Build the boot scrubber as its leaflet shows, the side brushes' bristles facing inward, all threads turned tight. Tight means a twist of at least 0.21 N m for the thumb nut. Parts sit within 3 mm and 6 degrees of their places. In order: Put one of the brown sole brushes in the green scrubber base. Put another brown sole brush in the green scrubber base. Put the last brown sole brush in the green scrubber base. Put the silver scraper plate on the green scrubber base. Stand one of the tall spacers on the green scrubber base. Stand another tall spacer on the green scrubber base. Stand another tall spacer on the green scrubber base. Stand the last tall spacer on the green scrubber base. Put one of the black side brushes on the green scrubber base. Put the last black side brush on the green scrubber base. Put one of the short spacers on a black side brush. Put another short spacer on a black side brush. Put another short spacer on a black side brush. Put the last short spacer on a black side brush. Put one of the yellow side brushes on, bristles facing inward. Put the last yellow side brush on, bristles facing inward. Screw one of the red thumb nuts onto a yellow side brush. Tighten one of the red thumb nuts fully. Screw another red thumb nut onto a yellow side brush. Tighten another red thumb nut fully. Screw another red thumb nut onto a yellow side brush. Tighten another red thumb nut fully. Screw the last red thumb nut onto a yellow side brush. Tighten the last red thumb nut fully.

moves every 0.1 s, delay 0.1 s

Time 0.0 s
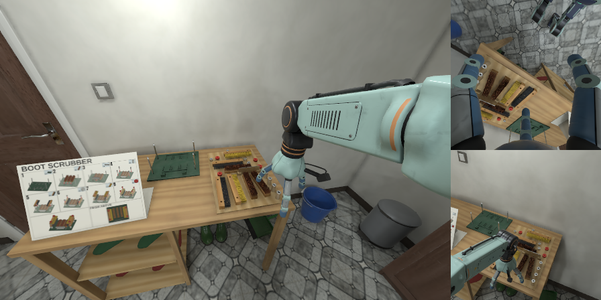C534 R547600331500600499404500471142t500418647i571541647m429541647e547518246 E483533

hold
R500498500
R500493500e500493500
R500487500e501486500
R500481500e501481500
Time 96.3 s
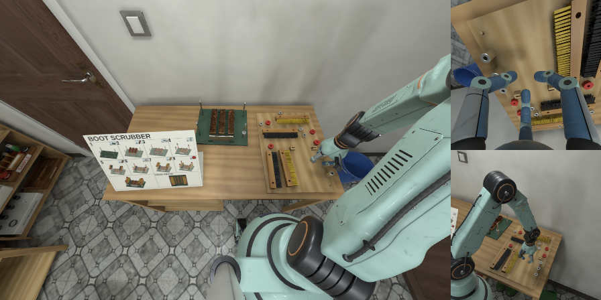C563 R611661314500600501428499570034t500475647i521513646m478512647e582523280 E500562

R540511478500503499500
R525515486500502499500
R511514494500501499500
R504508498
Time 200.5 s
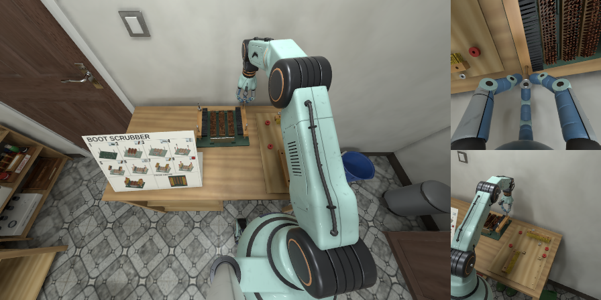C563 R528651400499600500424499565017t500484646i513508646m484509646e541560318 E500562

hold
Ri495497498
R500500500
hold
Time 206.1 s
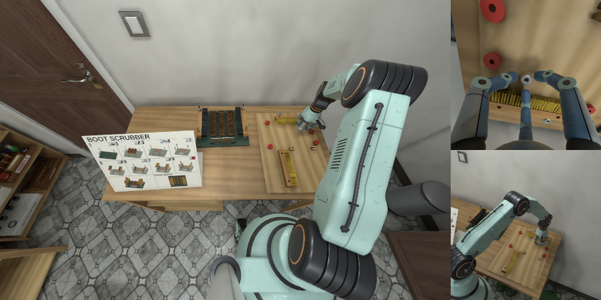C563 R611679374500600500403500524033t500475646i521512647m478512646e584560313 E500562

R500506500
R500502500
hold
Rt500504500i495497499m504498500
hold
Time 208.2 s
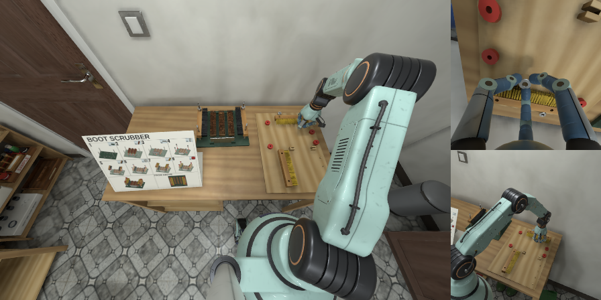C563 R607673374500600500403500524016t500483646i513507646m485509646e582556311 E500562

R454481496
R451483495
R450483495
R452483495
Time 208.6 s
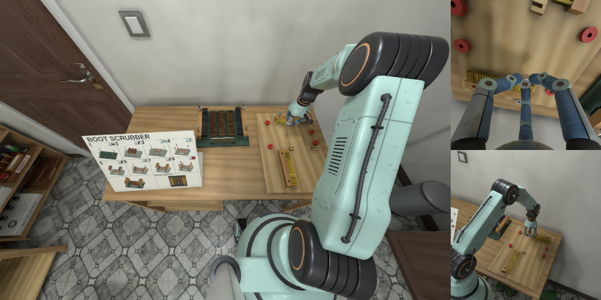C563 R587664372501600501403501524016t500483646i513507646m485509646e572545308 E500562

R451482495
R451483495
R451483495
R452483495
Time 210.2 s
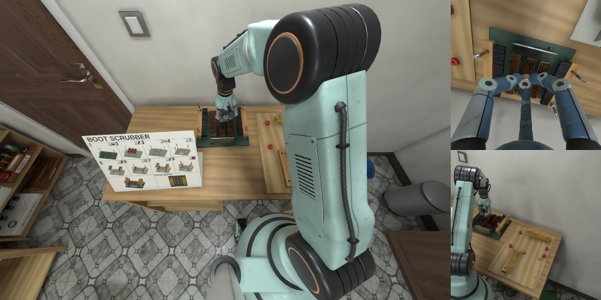C563 R499643363501600500403501524016t500483646i513507646m485509646e531533296 E500562

R449497495
R450497495
R452497495500500501500
R462497496t500506497i493497497m507495497
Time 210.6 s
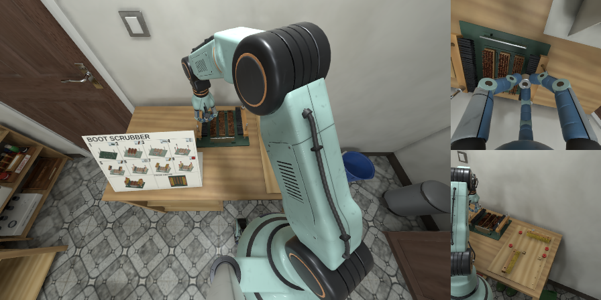C563 R476642361501600500403501524016t500483646i513507646m485509646e520538296 E500562

R475498497
R487499499
hold
hold
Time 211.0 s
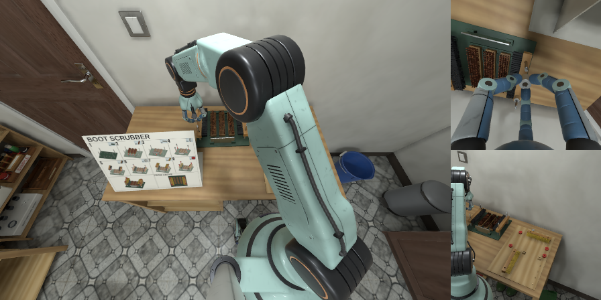C563 R467641360501600500403500524016t500484646i513508646m485509647e514542296 E500562

hold
R500509499501500501500
R499518499502500500500
R499519500
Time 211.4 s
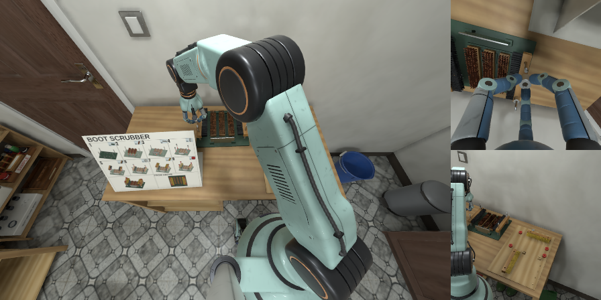C563 R467644360500600501403499524016t500484646i513508646m485509647e514542296 E500562

R499516500501500500500i494495497m509495496
R500512500
R500508500
R500506500
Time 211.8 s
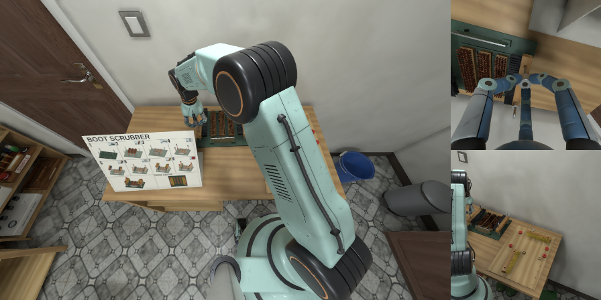C563 R467650360500600503403500524016t500484646i513507646m485509647e512544297 E500562

R500506500
R500504500
hold
hold
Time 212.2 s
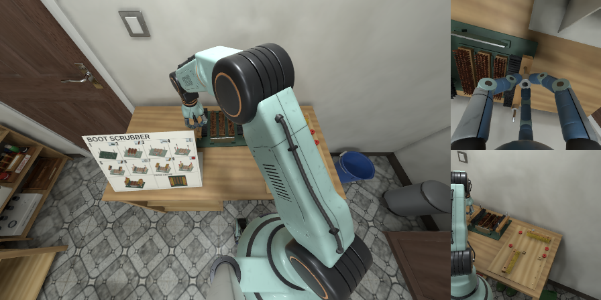C563 R467652360500600503403499524016t500484646i513507646m485509647e512545298 E500562

R500509500
R500518500
R500522500
R500522500
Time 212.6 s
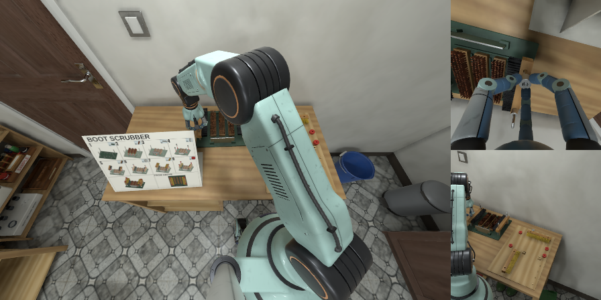C563 R467657360500600502403500524016t500484646i513507646m485509647e511547299 E500562

R500518500i493497497m507495496
R500511500
R500505500
hold
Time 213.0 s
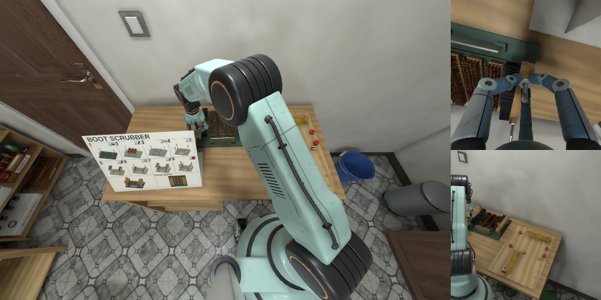C563 R466664360500600503403499524016t500484646i513508646m485509646e510551301 E500562

hold
Rt500503499i497498498m504498498
Rt500499500i500499500m501500500
Rt500498500i502501500m498501500
Rt500496500i504502500m496502500
Rt500493500i507505500m494503500
Ri506504500
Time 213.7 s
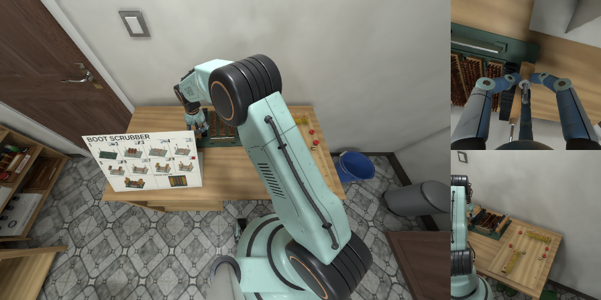C563 R467664360500600503403499524023t500480646i516509646m482510647e510551301 E500562

Rm498501500
hold
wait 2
R500488500
R501474500
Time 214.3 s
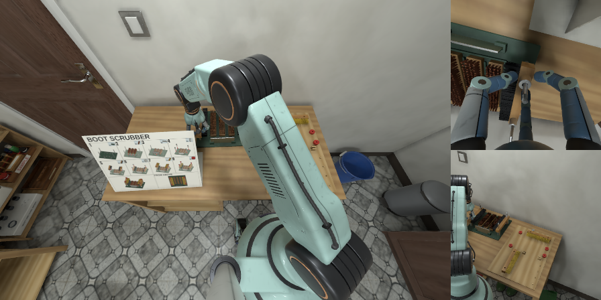C563 R467664360500600503403499524033t500475646i521513646m479512647e510551301 E500562

R508464502500501500500
R518463506t500499500
R532476512500501500500t500503499i496497498m505497498
R543492517499502500500t500502500i499499500m501500500
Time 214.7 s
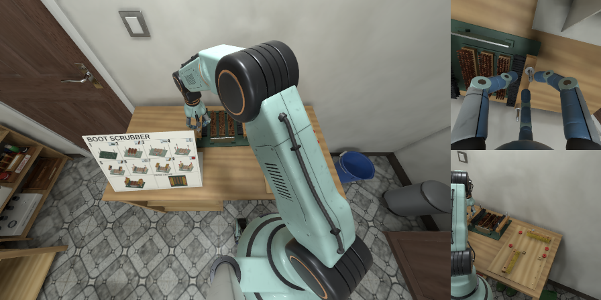C563 R470650361500600503403499525033t500475646i521513646m479512647e514544298 E500562

R547501519499503500500t500502500i497498499m503498499
R547504518500503499500t500504499i494496498m507496498
R548505518500503499500t500501500i499499500m501499500
R548505518t500499501i503502502m497502501
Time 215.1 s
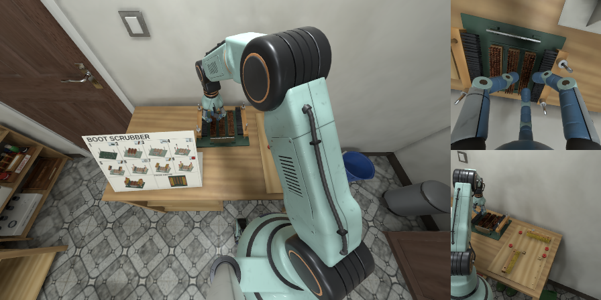C563 R490648368500600502404499529025t500478646i517510645m483510645e524541300 E500562

R548505518500502500500
R548505518500503500500
R548505518500503499500
R548504518500503499500
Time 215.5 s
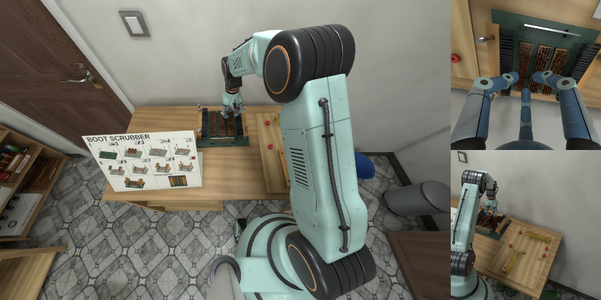C563 R511651376499600502405499532029t500478647i520511647m481511646e534542305 E500562

R548504519
R547505518500502500500
R549507518500503500500
R548508518500503499500
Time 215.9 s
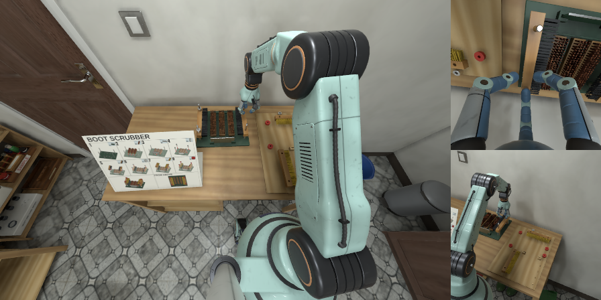C563 R533653384500600501407499535029t500478647i520512647m480511646e544545309 E500562

R547511518500503499500
R546513518
R546515518500502500500
R546516517500503500500
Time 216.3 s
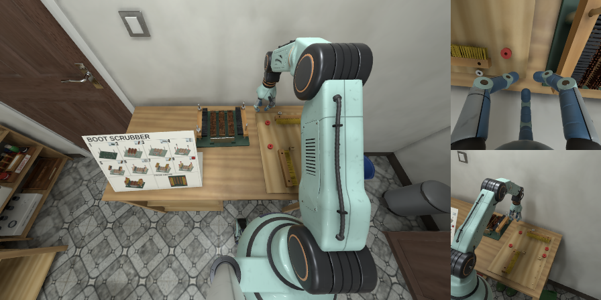C563 R553657392500600501408500539029t500478647i520512647m480511646e554553315 E500562

R545516517
R545517517500502499500
R545517517500503499500
R542517516
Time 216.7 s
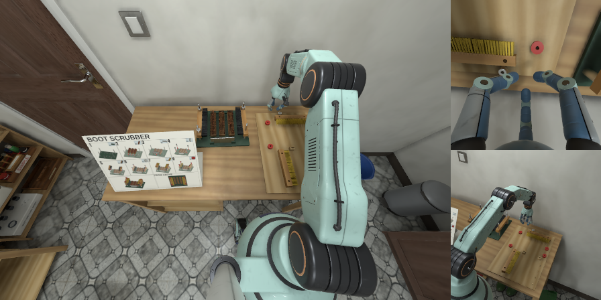C563 R573664399500600500409500542029t500478647i520512647m480511646e564566321 E500562

R528518511501501500500
R514518505501501500500
R504511502
hold
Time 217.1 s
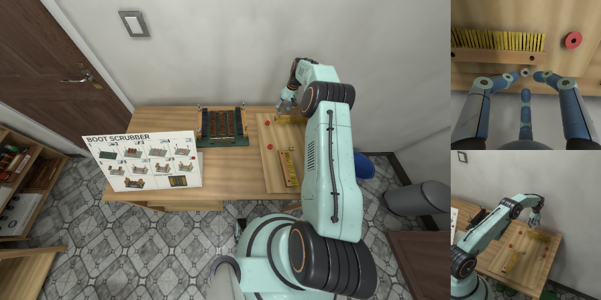C563 R586672404499600500410500544029t500478647i520512647m480511646e571581324 E500562

hold
hold
R500507500
R500514500
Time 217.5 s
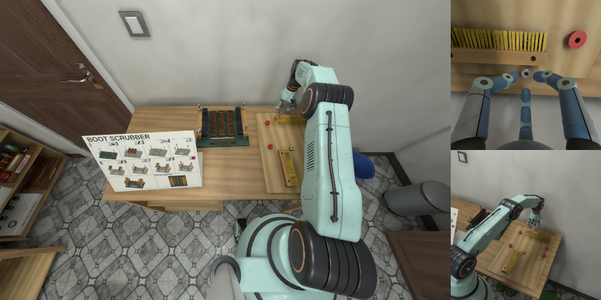C563 R587673404500600500410500544029t500478647i520512647m480511646e571581324 E500562

R500515500
R500513500
R500512499
R500511500
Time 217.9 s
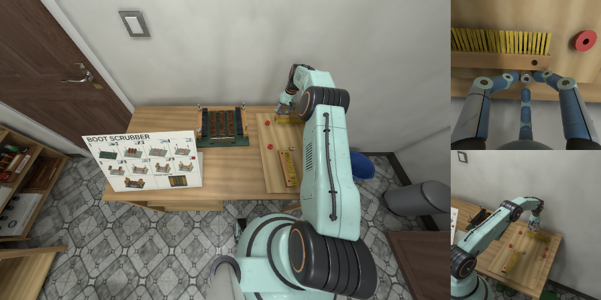C563 R587679404500600500410500544029t500478647i520512647m480511646e571585324 E500562

R500506500
hold
hold
Rt500505500i496496500m504498500
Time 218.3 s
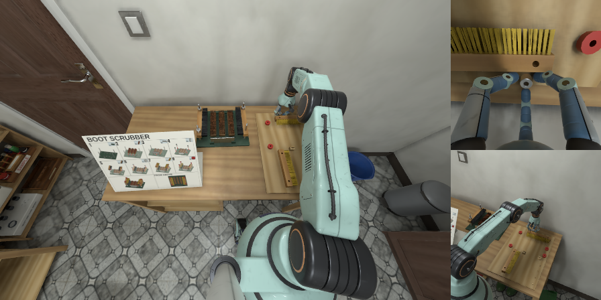C563 R587682404500600500410500545029t500478647i520512647m480511646e571587325 E500562

hold
Rt500505500i495497500m504498500
Rt500505500i495497499m504498500
Rt500505500i495497499m504498500
